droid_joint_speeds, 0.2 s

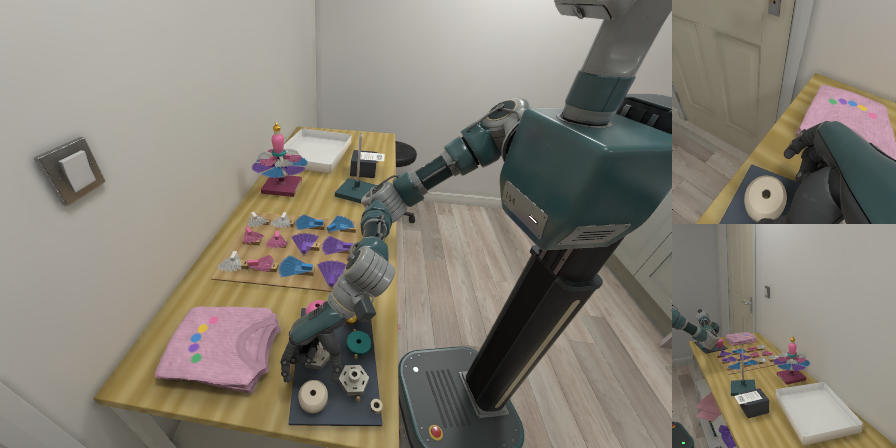R joints 49 8 -70 94 17 -72 90, 539 194 73, 3 45 -89, 100 -8 -1, 48, tips 15 4 124, 15 90 125, 6 44 75, -10 40 66, -22 39 60. Torso joints 703. Base. Camera 534 480 634, -9 -80 -60, -99 10 2

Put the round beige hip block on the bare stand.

[-0.07, -0.06, -0.05, -0.12, -0.10, 0.10, 0.02, 0.50, 0.000, 0.000, 0.000, 0.000, 0.000, 0.000, 0.000, 0.000, 0.000, 0.000, 0.000, 0.000, 0.000, 0.000, 0.000, 0.000, 0.000, 0.000, 0.00]
